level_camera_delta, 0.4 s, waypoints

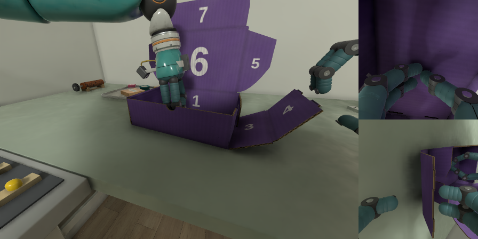R 228 71 200, -64 70 31, -63 -71 30, 49, tips 0 -34 131, 12 33 132, -12 33 132. L 3 134 314, 19 98 -8, 31 2 95, 0, tips 0 11 146, 12 -3 146, -12 -8 147. Base. Head 13 25. Camera 956, 0 42 91, 100 0 0

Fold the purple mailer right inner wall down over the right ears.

R496539493500500501501t500500499i500500499m500500500 L499508500499500500508t500503502i500492504m500500500 B500500500
